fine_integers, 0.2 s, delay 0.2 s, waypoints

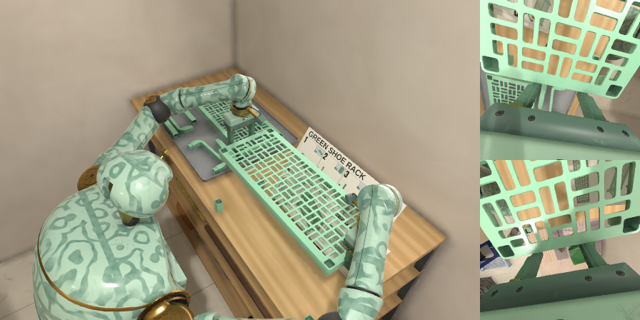R 591 -298 1019, 0 -2 -100, 100 0 0, 70. L 591 254 1022, 1 2 -100, -100 0 -1, 70. Base. Camera 68 -562 1825, 39 62 -68, 84 -54 -1
59131,-29752,101881,22089,22115,-180,7026,59092,25420,102206,-22140,22029,120,7032,0,0,0

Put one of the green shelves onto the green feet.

58901,-28350,101977,22117,22219,44,7024,58831,24232,102292,-22372,21997,-181,7022,-5,-1851,-2
